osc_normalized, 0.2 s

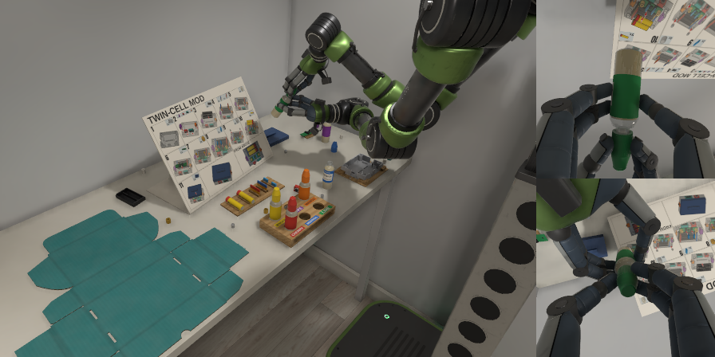R 612 -21 1083, 48 22 -85, -2 97 23, 12, tips 0 -15 144, 12 14 146, -12 13 145. L 633 -10 1038, 94 33 6, -33 94 1, 25, tips 0 21 145, 12 -21 146, -12 -20 146. Base. Camera -121 891 1545, 55 -61 -57, -73 -69 3

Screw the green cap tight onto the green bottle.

[0.000, 0.000, 0.000, -0.014, 0.001, 0.012, 1.00, 0.000, -0.082, 0.031, 0.000, 0.075, 0.025, 0.000, 0.082, 0.031, 0.000, 0.000, 0.000, 0.000, 0.000, 0.000, 0.84, 0.000, 0.000, 0.000, 0.000, 0.000, 0.000, 0.000, 0.000, 0.000, 0.000, 0.000, 0.000]
